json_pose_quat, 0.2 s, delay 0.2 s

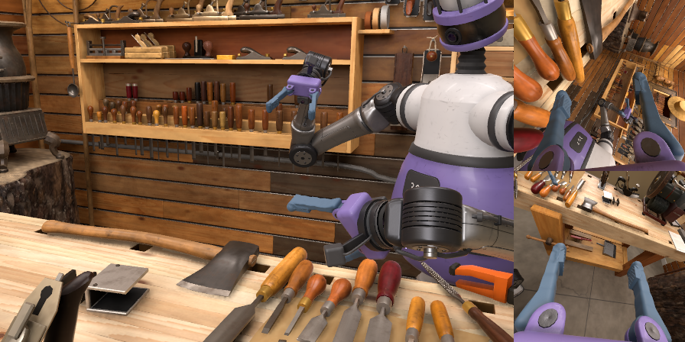R 410 -217 227, 67 55 -51, 68 -72 11, 100. L 609 279 102, 21 -91 -35, 56 -18 81, 100. Camera 970 898 373, -38 -90 -24, -92 39 0
{"right": {"position": [0.410, -0.217, 0.227], "rotation": [0.136, -0.795, -0.347, -0.478], "gripper": 0.100}, "left": {"position": [0.609, 0.279, 0.102], "rotation": [0.562, 0.764, 0.304, -0.085], "gripper": 0.100}}

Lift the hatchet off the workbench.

{"right": {"rotation": [0.137, -0.795, -0.348, -0.478]}, "left": {"position": [0.648, 0.171, 0.066], "rotation": [0.482, 0.871, 0.100, 0.008]}}
